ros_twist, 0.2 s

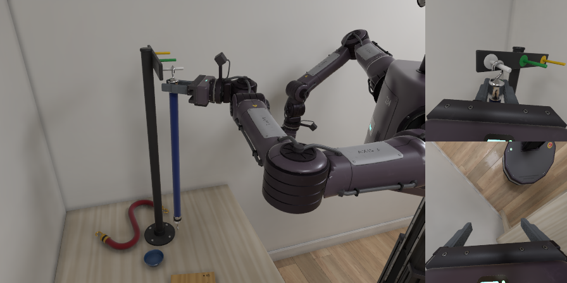R 350 -373 260, 0 0 -100, 0 100 0, 110. L 693 77 653, 99 10 0, 10 -99 0, 28. Base. Camera 348 774 902, 25 -84 -48, -95 -31 3

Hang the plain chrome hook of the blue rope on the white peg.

right_twist: {linear: {x: 0.000, y: 0.000, z: 0.000}, angular: {x: 0.00, y: 0.00, z: 0.00}}
right_gripper: {position: 0.110}
left_twist: {linear: {x: 0.000, y: 0.000, z: 0.000}, angular: {x: 0.00, y: 0.00, z: 0.00}}
left_gripper: {position: 0.065}
cmd_vel: {linear: {x: 0.000, y: 0.000}, angular: {z: 0.00}}
